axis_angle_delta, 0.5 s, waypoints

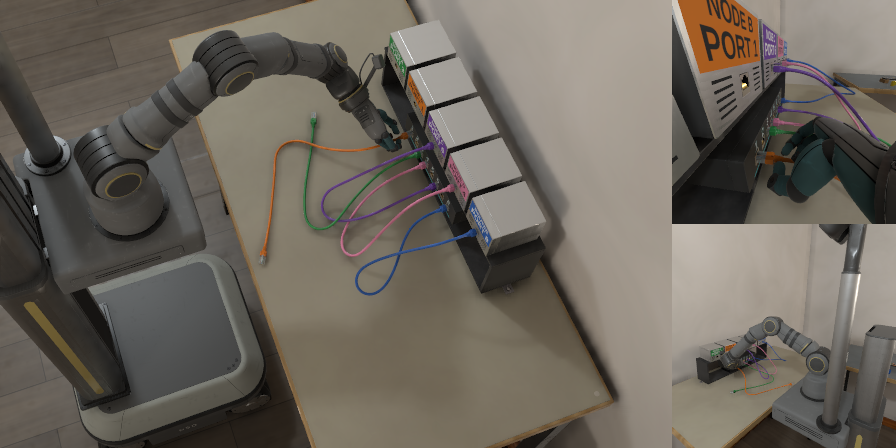R 613 -4 857, 66 -18 -73, -24 -97 2, 5, tips 14 27 90, 15 52 92, 6 37 61. Base. Camera 129 -837 2351, 18 41 -89, 94 -35 2

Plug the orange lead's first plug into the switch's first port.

position: 0.4 0.0 0.2; rotation: 0.76 0.39 0.52 0.3; gripper: 0.0; thumb: 0.1 0.5 0.0; index: 0.0 -0.3 0.0; middle: 0.0 0.0 0.0
base: 0.0 0.0 0.0
